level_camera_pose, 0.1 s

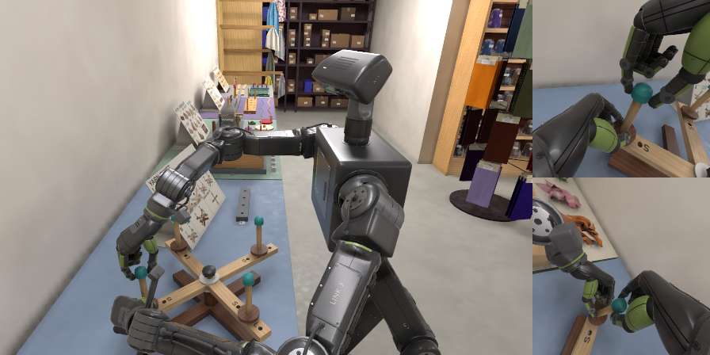R -290 545 641, 0 100 0, -83 -1 -55, 14, tips 15 26 125, 15 66 126, 6 44 74, -10 40 66, -21 39 60. L -289 636 635, 12 63 77, 99 1 -16, 5, tips 16 -33 124, 15 -62 125, 7 -44 70, -10 -41 63, -21 -39 56. Base. Camera 772, 1 42 91, 100 -1 0
R428636410500600500417499445014t500500500i500500500m500500500r500500500l500500500 L428659409512563577599501484005t500500500i500500500m500500500r500500500l500500500 B500500500

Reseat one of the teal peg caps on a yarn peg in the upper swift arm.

R427636410500600500417500445000t503525491i504478491m500500498r500500497l500500498 L428659409512563577599501484006t499501500i500502499m500500502r500500501l500500501
